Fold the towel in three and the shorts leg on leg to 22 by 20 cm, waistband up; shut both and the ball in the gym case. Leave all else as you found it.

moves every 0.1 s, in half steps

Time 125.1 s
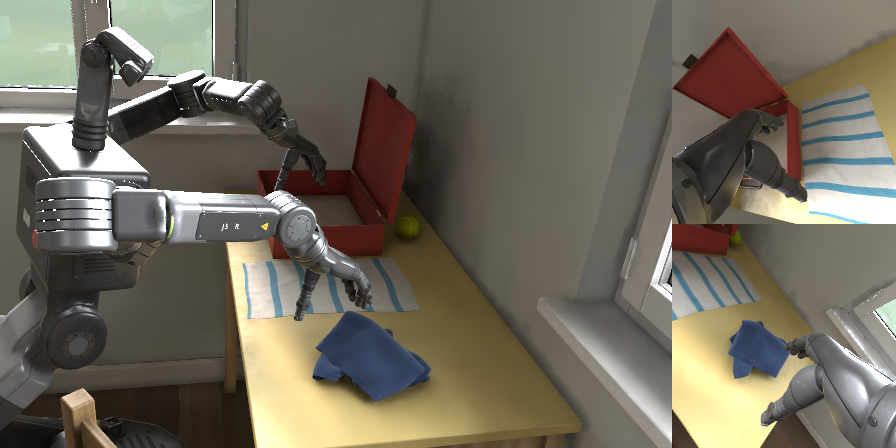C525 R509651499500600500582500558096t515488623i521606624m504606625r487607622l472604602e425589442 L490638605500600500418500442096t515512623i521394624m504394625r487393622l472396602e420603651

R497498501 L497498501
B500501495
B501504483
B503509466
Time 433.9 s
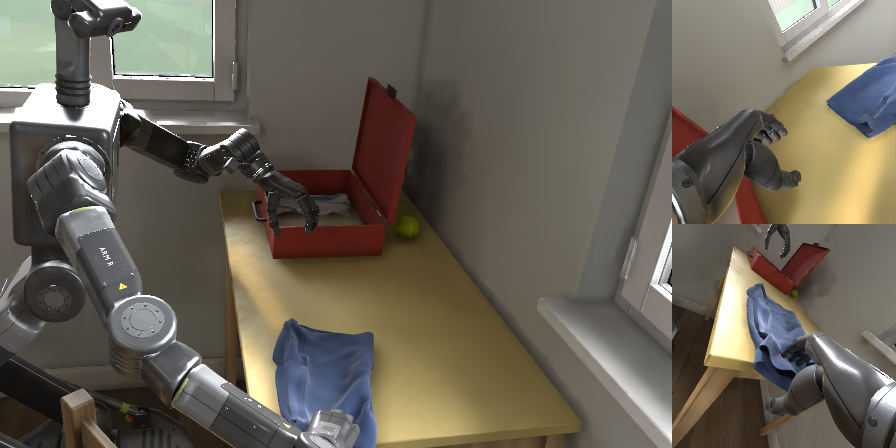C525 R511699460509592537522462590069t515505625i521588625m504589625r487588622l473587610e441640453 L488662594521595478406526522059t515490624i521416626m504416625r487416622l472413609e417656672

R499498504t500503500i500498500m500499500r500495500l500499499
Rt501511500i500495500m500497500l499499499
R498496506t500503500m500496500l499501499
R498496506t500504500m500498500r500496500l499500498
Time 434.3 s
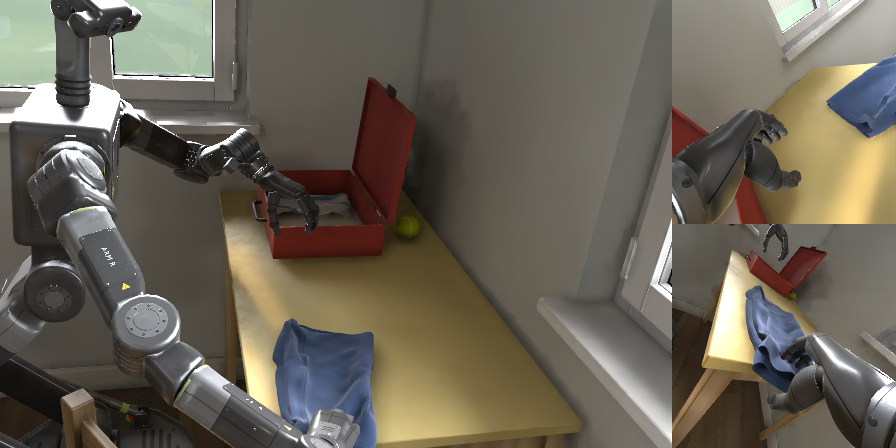C525 R511699461508592539522460589058t515512625i521585625m504586625r487584622l473582611e442641454 L488662594521595478406526522059t515490624i521416626m504416625r487416622l472413609e417656672

R498496508t500511499i500492500m500495500r500495500l499498498
R499494508t500504500i500496500l499503498
R500494506i500496500m500495500l500500499
R500496506t500499500i500495500m500495500r500496500l500496500
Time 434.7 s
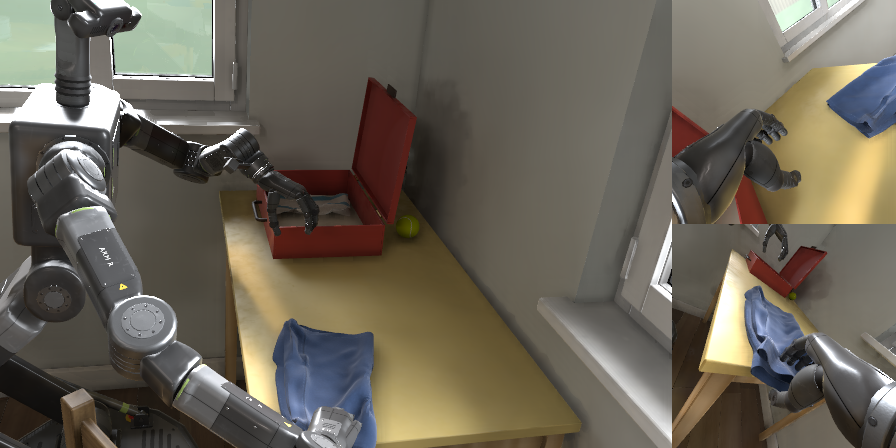C525 R511699462508592539522460589049t515517624i521579625m504581625r487579622l473582609e441641453 L488662594521595478406526522059t515490624i521416626m504416625r487416622l472413609e417656672

R499496508i500496500m500495500l500495500
R499494508t500504500i500495500m500495500r500496500l500495500
Rm500495500
R498496506t500505499i500497499m500498499r500495500l500495500
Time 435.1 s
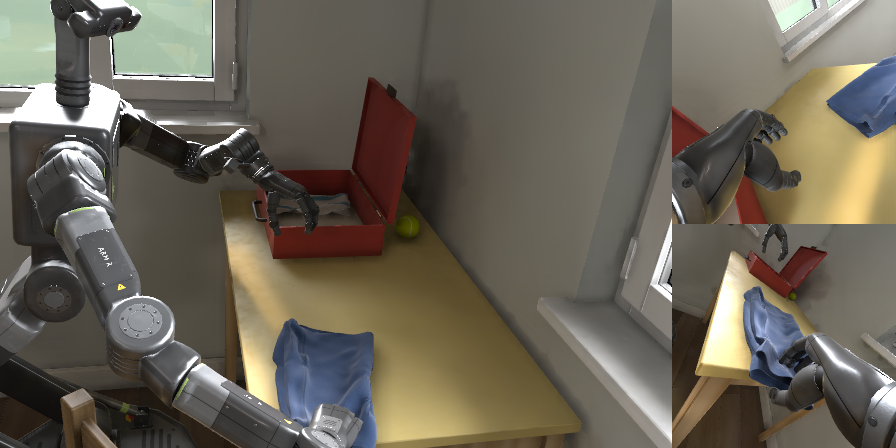C525 R511698463508592539522460589041t515520624i521574626m504576625r487574622l473576609e440641452 L488662594521595478406526522059t515490624i521416626m504416625r487416622l472413609e417656672

R499496508t501515497i500491498m500495499r500495500l500495500
Rt502523494i499487497m500493498
R499494504t501522494i499487498m500493499r500497500l500497500
R497496501i500490498m500494499r500496500l500496500
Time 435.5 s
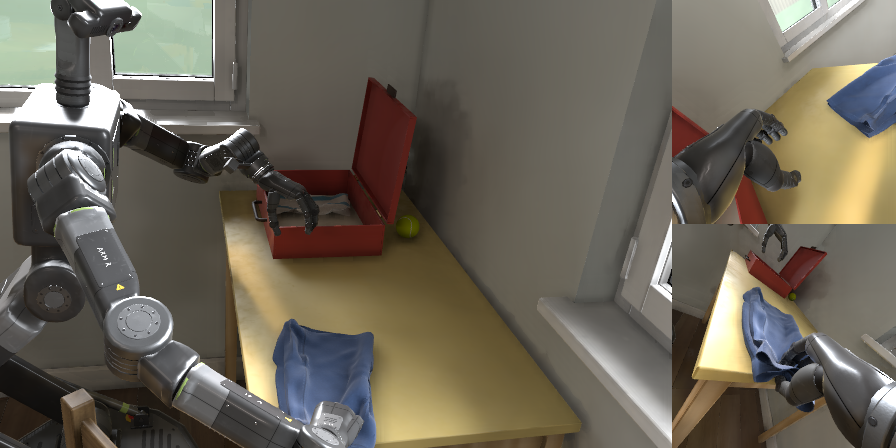C525 R512698464508592539522460589010t517542619i520564624m504569624r487569622l472571609e439641452 L488662594521595478406526522059t515490624i521416626m504416625r487416622l472413609e417656672

Rt500502500i500494499m500496500r500495500l500495500
Rt500496502i500497500r500495500l500495500
Rt499493503i500498501m500499501r500495500l500496500
Rt499494503i500499501
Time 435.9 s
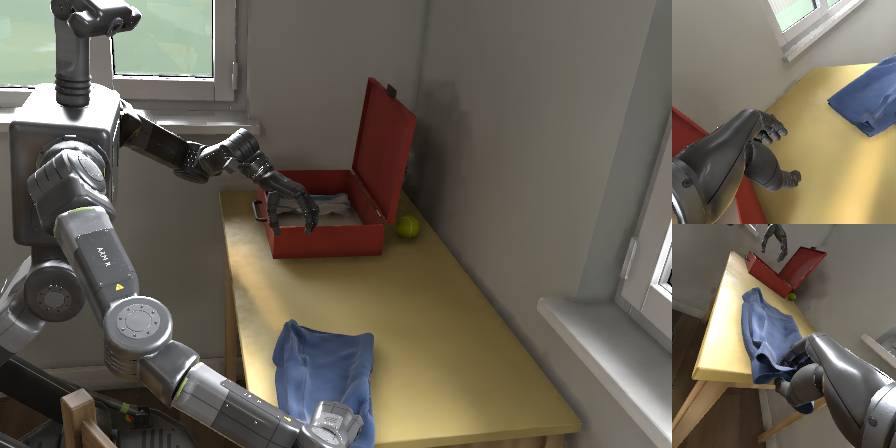C525 R512698464508592539522460589012t516538621i521563624m504567624r487564622l472565609e439641452 L488662594521595478406526522059t515490624i521416626m504416625r487416622l472413609e417656672

Rm500499501r500497499l500498500
Rm500498500r500497499l500498500
Ri500499500l500498500
Rt500501500i500498500m500498500r500497500l500498500
Rt501509497i500494498m500496499
Rt502518494i500490497m500493498
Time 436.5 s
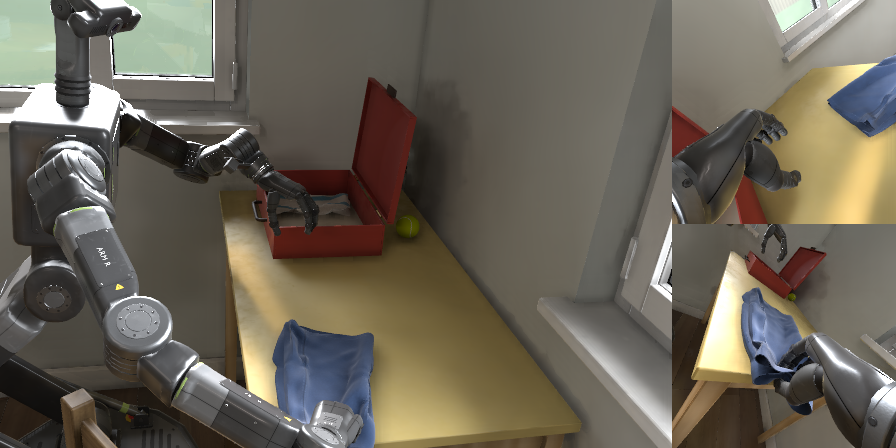C525 R512697464509592539522460589010t516538622i521561624m504565625r487560622l472562609e439641452 L488662594521595478406526522059t515490624i521416626m504416625r487416622l472413609e417656672

Rt502519492i500488496m500493497l500499500
Rt502514494m500494498
R497502501500500500500m500495499r500498500l500499500
Rt502513495
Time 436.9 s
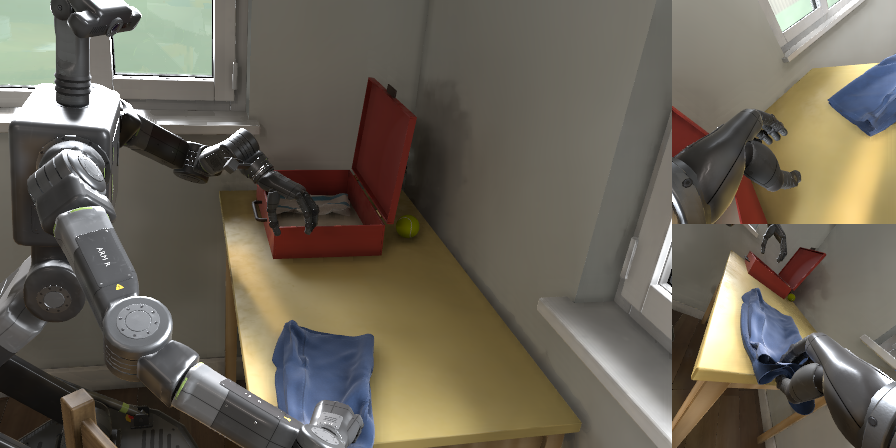C525 R512697465509591539522460589004t516542621i521560624m504562624r487559622l472561609e439641452 L488662594521595478406526522059t515490624i521416626m504416625r487416622l472413609e417656672

R497502501i499488496m500495498l501498500
Rt502514494i499487496m500494498r500498500
hold
Rl500499500
Rt502515494
R497500501r500498500
R498496499496500501500i499487496
R498492499t502516493m501494498l500499500
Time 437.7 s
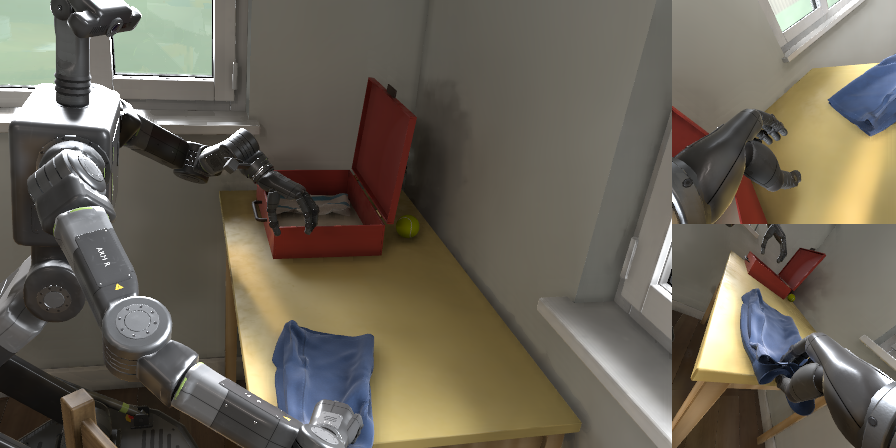C525 R512697464509592539521460589003t516542621i521560625m504561624r487557622l473558609e439640451 L488662594521595478406526522059t515490624i521416626m504416625r487416622l472413609e417656672

R497486501496498501500i500486495
R497480503496498501500m500494498r501498499l500499500
R499474504496498501500i499486495m500494498
R499472504496498501500l500499500
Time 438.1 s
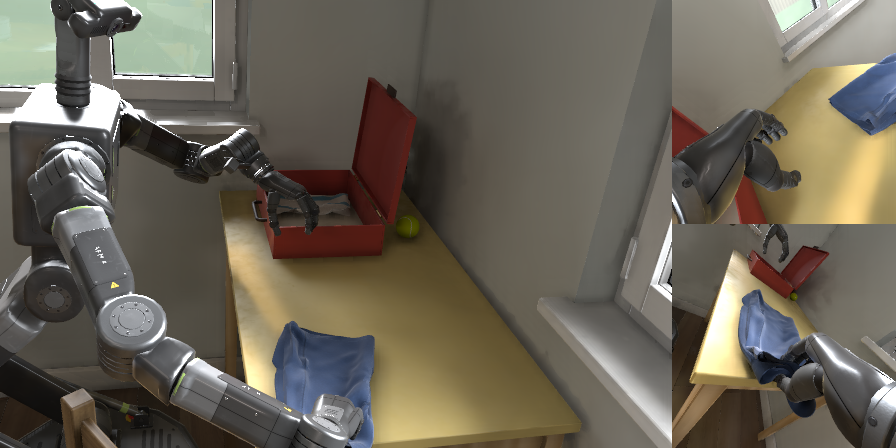C525 R511695464508593537521463590002t516543621i522560625m504560624r487555622l473557609e437638449 L488662594521595478406526522059t515490624i521416626m504416625r487416622l472413609e417656672

R500472506496498501500i499486495r500499500
R500472506496498501500t502516493
R499472508496498501500
R501472511496498499500i499486495
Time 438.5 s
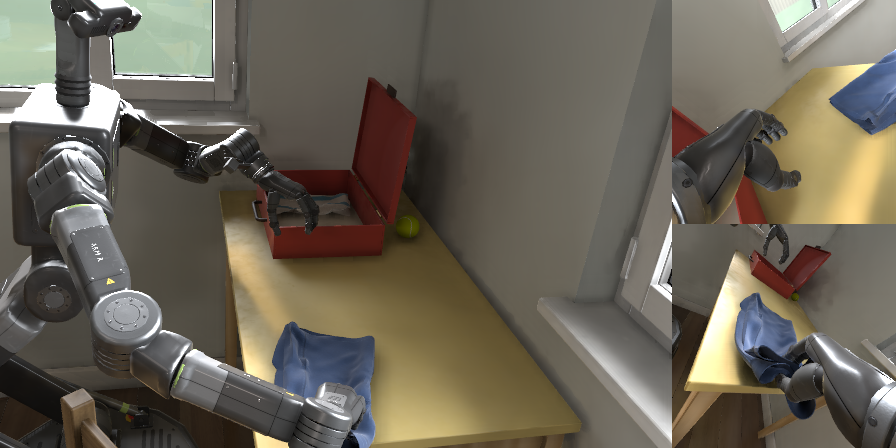C525 R512689465507594534520466592002t516542622i522559625m504559624r488555622l472556609e437636448 L488662594521595478406526522059t515490624i521416626m504416625r487416622l472413609e417656672

R500472513496498499500m500494498
R501474511496500501500r500499500
R500476513496500501500t501517493i499485495l500499500
R501480511
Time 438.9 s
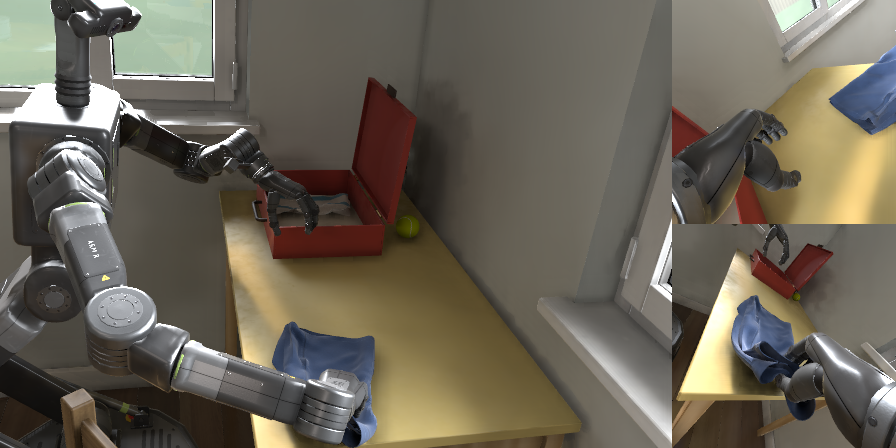C525 R512685467506595531519468593002t516542622i521559625m504559625r488554622l472556609e435633446 L488662594521595478406526522059t515490624i521416626m504416625r487416622l472413609e417656672

R501482511498498499500r500499500
R500488506t502518492i498485494m501494497l500499500
Rr500499500
R497496501
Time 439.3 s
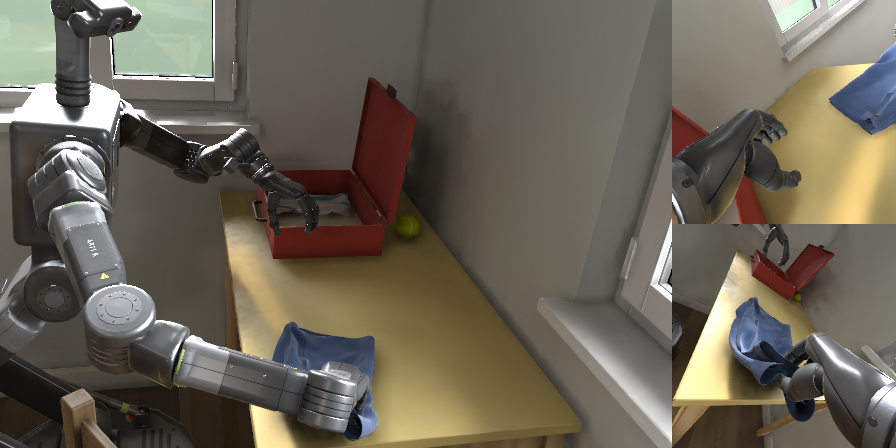C525 R513683469506595530518469593001t516542622i521559626m504559624r488554622l472555609e435632446 L488662594521595478406526522059t515490624i521416626m504416625r487416622l472413609e417656672

Rm500494498
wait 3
Rr500499500
hold
hold
R498488506 L496498501501498498500
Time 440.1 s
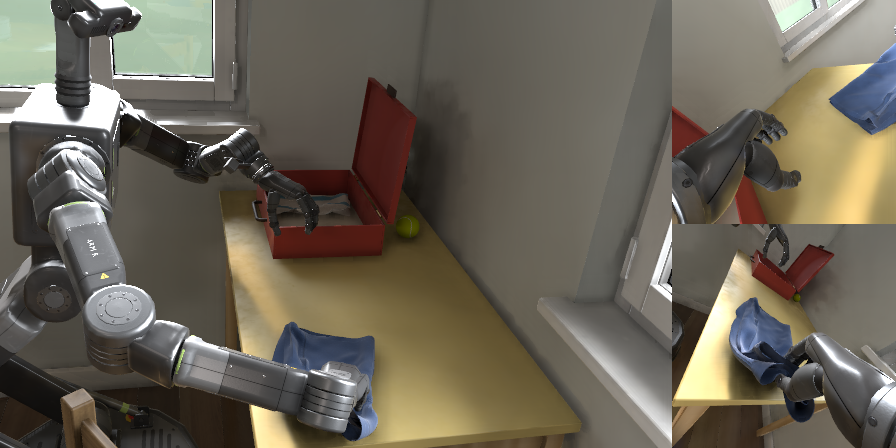C525 R513683469506595530518469593001t516542622i521559626m503558625r488553622l472555609e435632446 L488662594521595478406526522059t515490624i521416626m504416625r487416622l472413609e417656672

R498480508 L491498501501496498500
R499472510498500499500 L487500500501496498500
R499470510 L485500501501494498500
R499468510 L483502501503494497500
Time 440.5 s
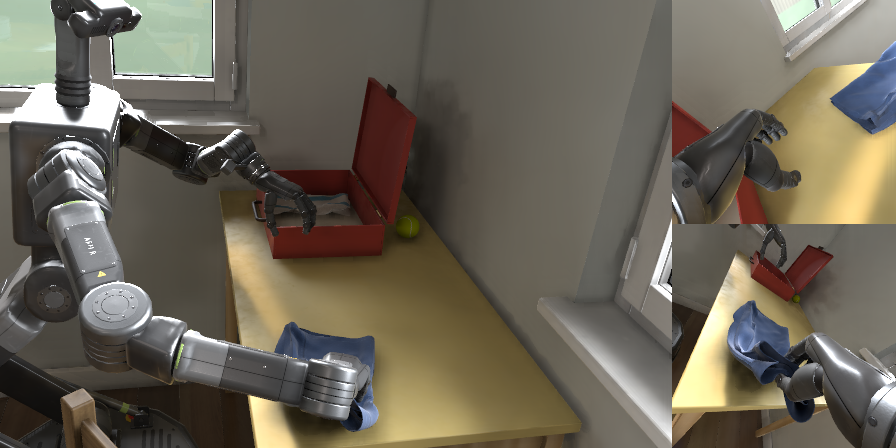C525 R513679470506595529518470594001t516542622i521559626m503558625r488553622l472555609e435631445 L486662594523595479406527519059t515490624i521416626m504416625r487416622l472413609e416657672

R498466512 L482500498504492495500
R498464514500502500500 L480502498504490495500
R499460516 L475502498504490495500
R498456518497500501500 L475502500503490497500
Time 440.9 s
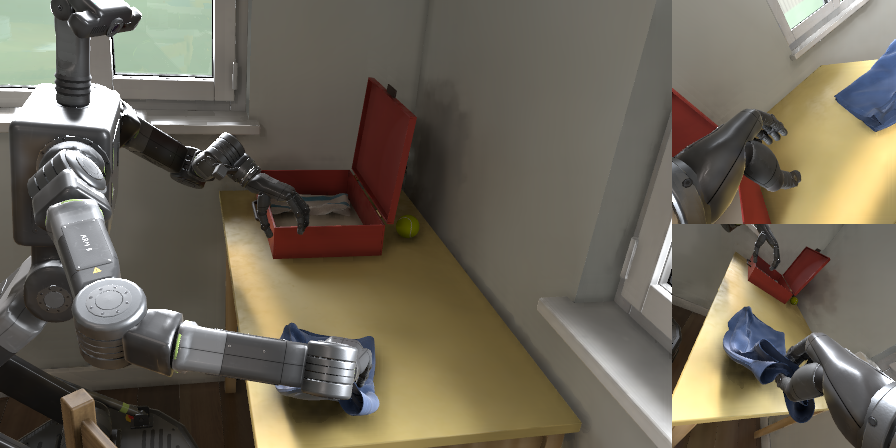C525 R513672473506595529519470594001t516542622i521559626m503558625r488553622l472555609e433628443 L483663594527595483406530514059t515490624i521416626m504416625r487416622l472413609e415659671

R498454518 L477500499504490495500
R498452520 L477502499504490495500
R499450523500502500500 L475502498504490495500
R498446525 L475502498504488495500
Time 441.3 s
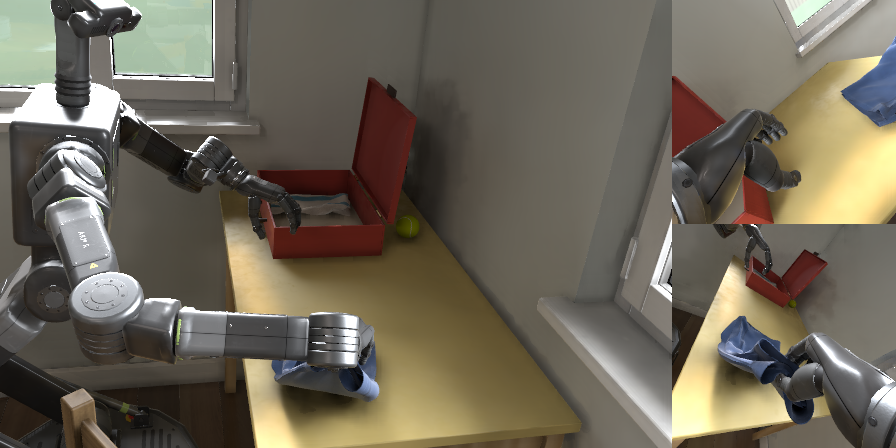C525 R513663476505596528519471594001t516542622i521559626m503558625r488553622l472555609e433626442 L478664594531594487406532508059t515490624i521416626m504416625r487416622l472413609e414662669

R498444525498502499500 L477500499504488495500
R498442527 L477502499503490497500
R498440531 L477502499503490497500
R500438534i499484494 L475502498504488495500
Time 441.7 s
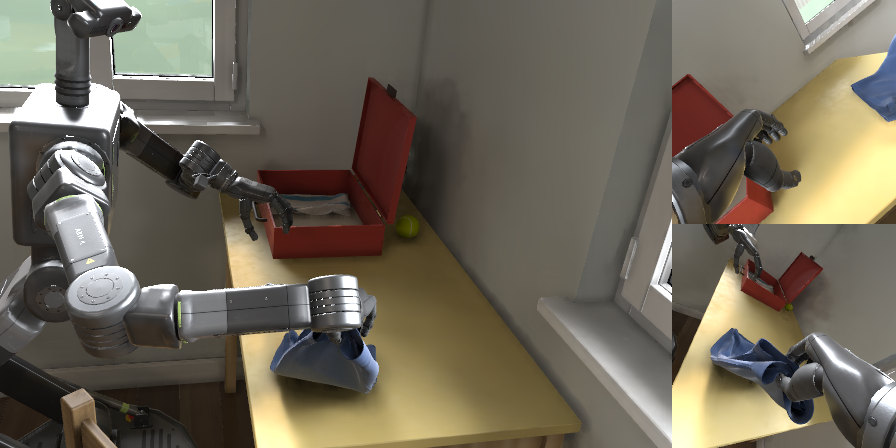C525 R513653481506596527520472594001t516542622i521559626m503558625r488553622l472555609e433623442 L474664593535593492406535502059t515490624i521416626m504416625r487416622l472413609e414664666

R500436534497502501500 L475502498506488496500
R499434535 L477502499506490496500
R499434535t502519492i500484494 L479502500504490495500
R500432538m501494498 L477502499504490495500e505508483
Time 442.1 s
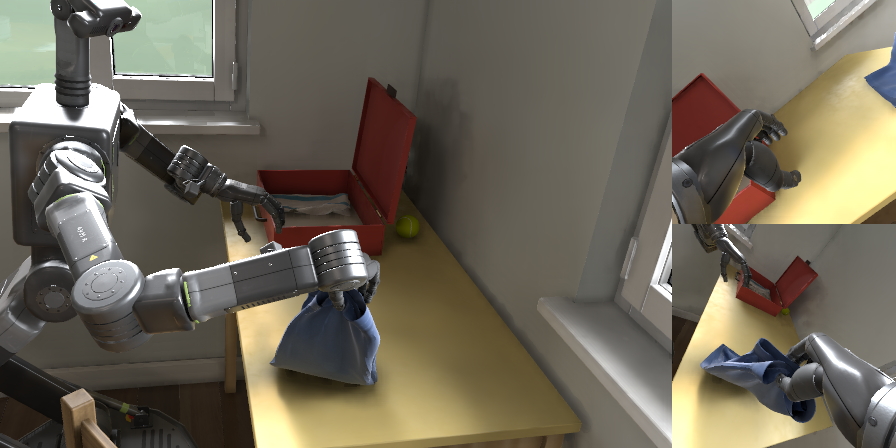C525 R513640488505596526521473594001t516542622i520559626m503558625r488553622l472555609e436621443 L470665593539592497408538496059t515490624i521416626m504416625r487416622l472413609e414667662

R500432538498502499500 L477502499503488497500e508506482
R500432540m501493497r500499500l500499500 L479502500505490497500
R500434540497502501500 L482500498503492497500
R499434544 L484500499503492497500
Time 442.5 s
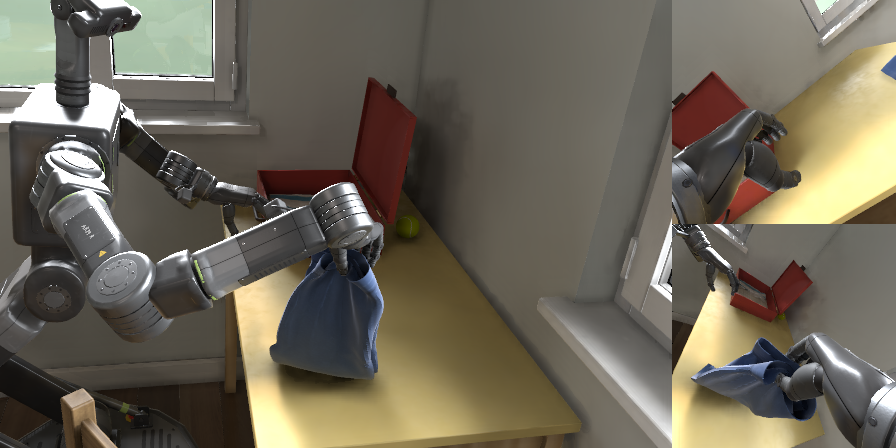C525 R514629494506597525522474594001t516542622i521559626m504558625r488552622l472554609e441619446 L467665593541591502409541491059t515490624i521416626m504416625r487416622l472413609e415668659

R499436544498502499500 L485500500503492499500
R499440544498502499500 L487502500503494499500
R499444544 L489500501
R499446548
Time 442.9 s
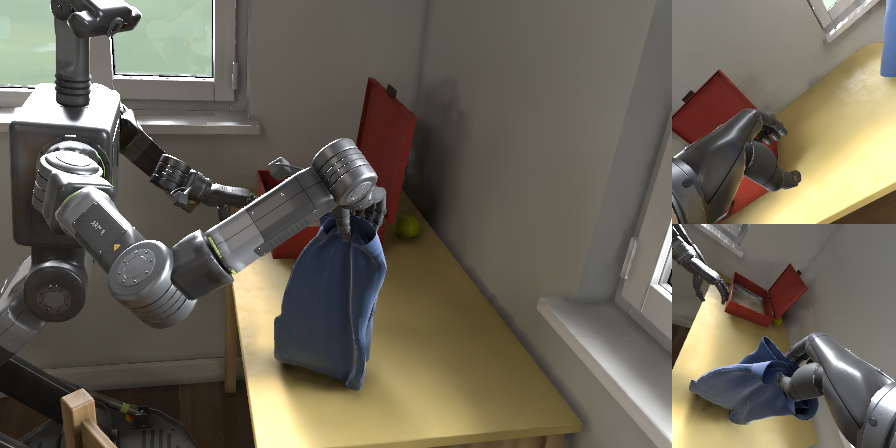C525 R514616504506597523523476594001t516542622i521559626m504558625r488552622l472554609e447616451 L464666593542591506410542487059t515490624i521416626m504416625r487416622l472413609e415669657

R499448550500502500500
R498452552
R496456551
R495456555500502500500
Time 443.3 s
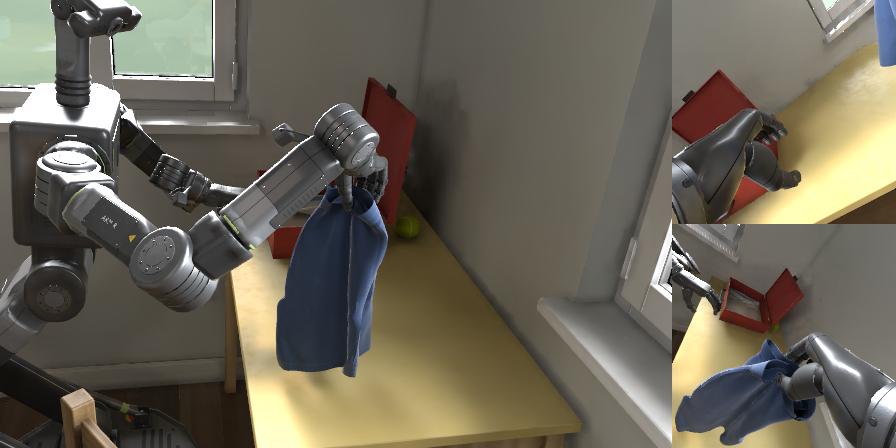C525 R514607514506597523524476594001t516542622i521559626m504558625r488552622l472554609e453612456 L464666593542591506410542487059t515490624i521416626m504416625r487416622l472413609e415670657

R496456560
R494456563
R494458563
R494460565501502498500
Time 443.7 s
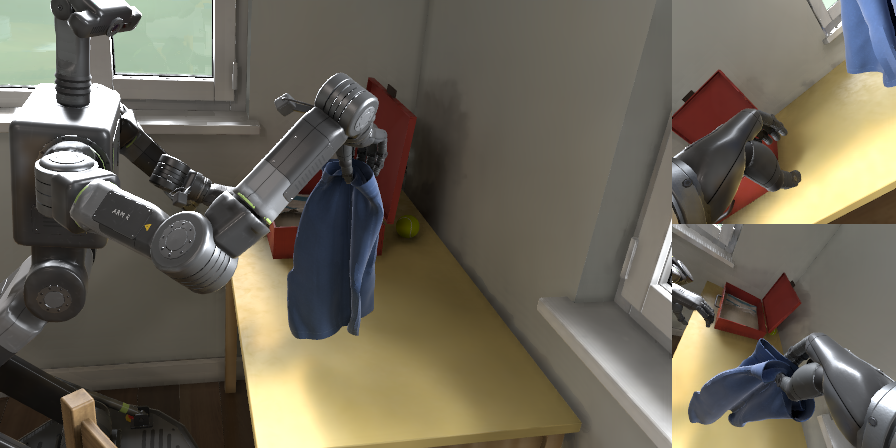C525 R514600524506597523525476594001t516542622i521559626m504558625r488552622l472554609e459608462 L464666593542591506410542487059t515490624i521416626m504416625r487416622l472413609e415670657

R493462567
R493464569
R495466570500502500500
R495470570
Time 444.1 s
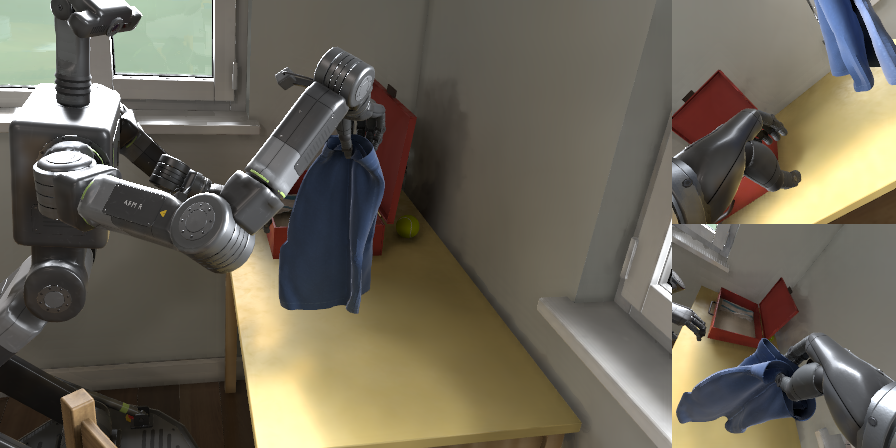C525 R514592539506597523526476594001t516542622i521559626m504558625r488552622l472554609e464604470 L464666593542591506410542487059t515490624i521416626m504416625r487416622l472413609e415670657

R495476570500502500500
R495480568
R495482570
R495486568501502498500
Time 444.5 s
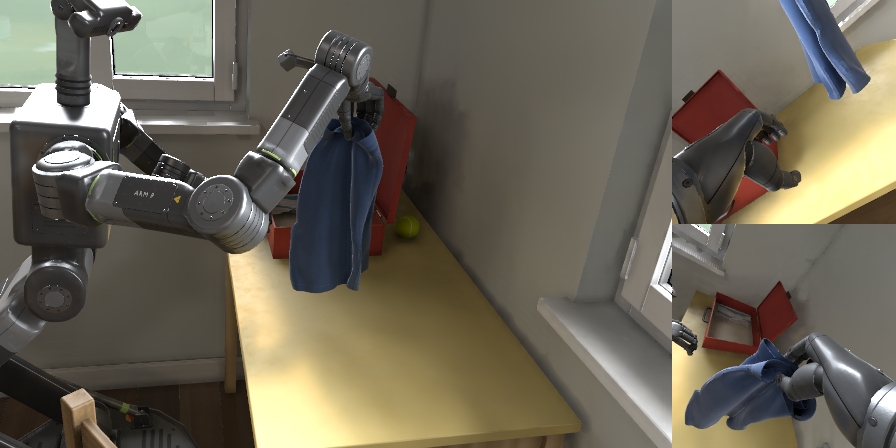C525 R513588552506597523527476593001t516542622i521559626m504558625r488552622l472554609e468600478 L464666593542591506410542487059t515490624i521416626m504416625r487416622l472413609e415670657

R495490570
R495490568500502500500
R495490570500502500500
R496490570
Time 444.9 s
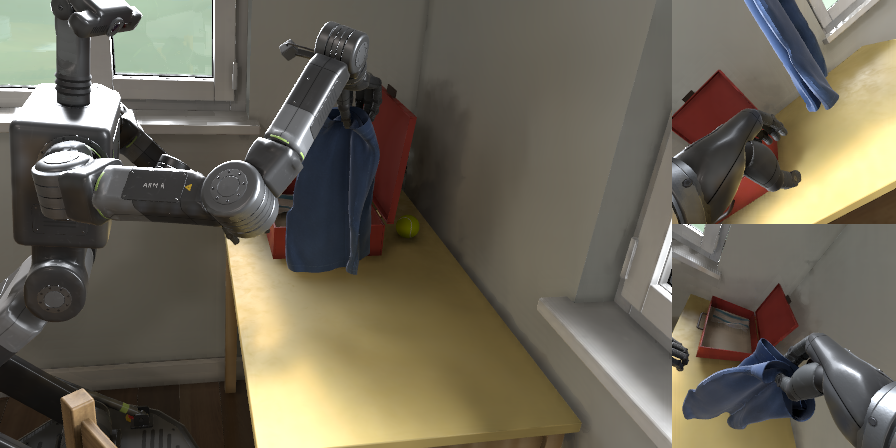C525 R513587566507597523528477593001t516542622i521559626m504558625r488552622l472554609e471598487 L464666593542591506410542487059t515490624i521416626m504416625r487416622l472413609e415670657

R496490570
R497492568500502500500
R497492568
R497492568
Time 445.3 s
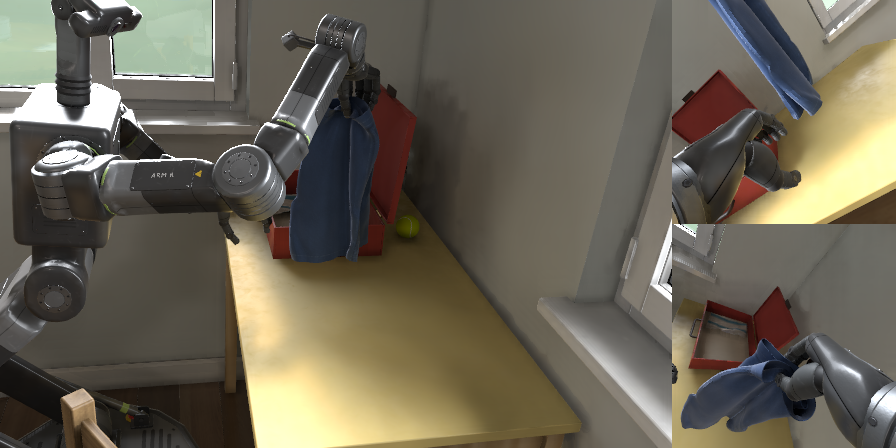C525 R513586580507597522529477593001t516542622i521559626m504558625r488552622l472554609e474594497 L464666593542591506410542487059t515490624i521416626m504416625r487416622l472413609e415670657

R498492566e501476542
R496492564e493456527 Le503500499
R496494558501502498500e489448520
R498496554e490456524
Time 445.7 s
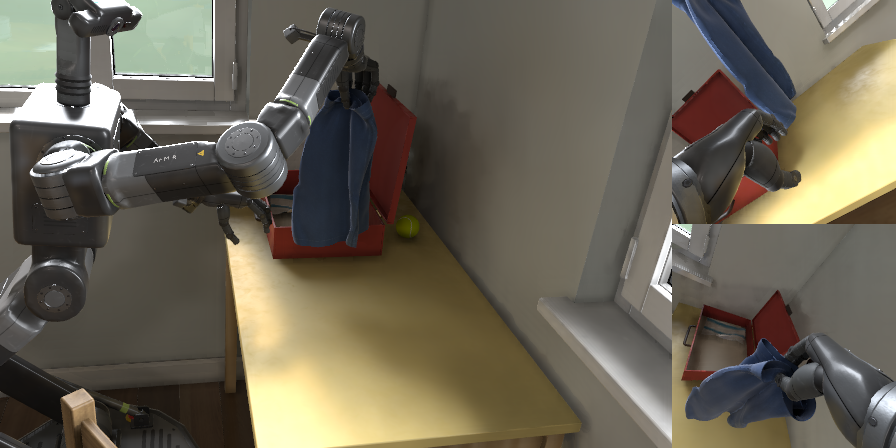C525 R513585593507597522529477593001t516542622i521559626m504558625r488552622l472554609e473587503 L464666593542591505410542487059t515490624i521416626m504416625r487416622l472413609e415670657

R498492552e492462533
R499496550502502501500e495474536
R499496548
R499494544
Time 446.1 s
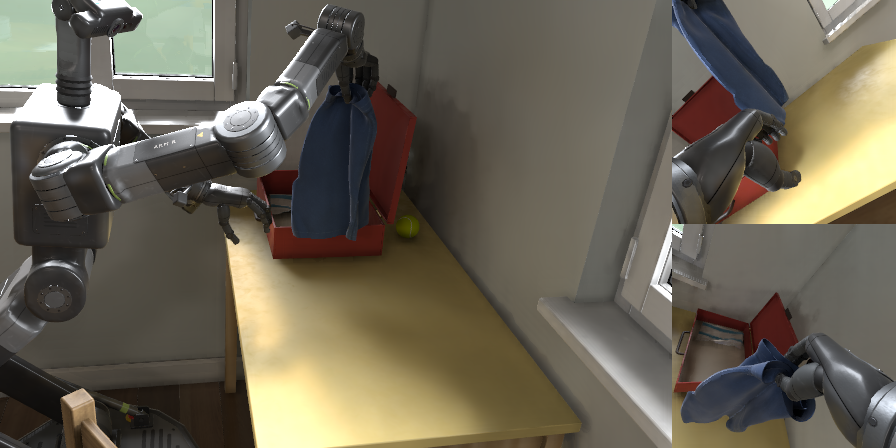C525 R513585602507597522530476592001t516542622i521559626m504558625r488552622l472554609e472581510 L464666593542591505410542487059t515490624i521416626m504416625r487416622l472413609e415669657

R497496541
R499496537
R497496535501502498500
R498498531
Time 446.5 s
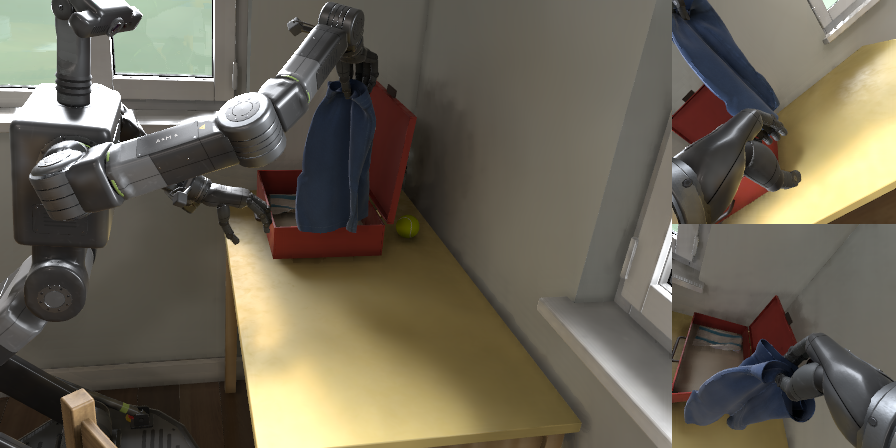C525 R514585610507597523530476592001t516542622i521559626m504558625r488552622l472554609e471580518 L464666593542591505410542487059t515490624i521416626m504416625r487416622l472413609e415669657

R498496527
R498496525
R498496520
hold
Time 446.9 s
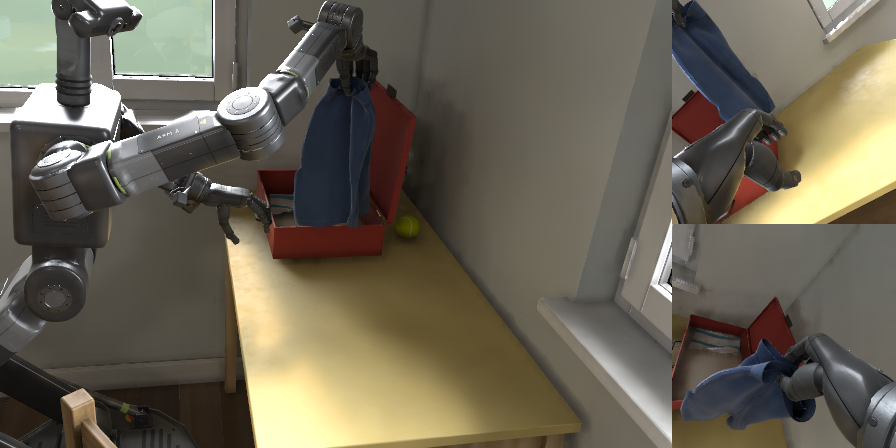C525 R514584616508597523531476592001t516542622i521559626m504558625r488552622l472554609e470579523 L464666593542591505410542487059t515490624i521416626m504416625r487416622l472413609e415669657

hold
hold
hold
hold
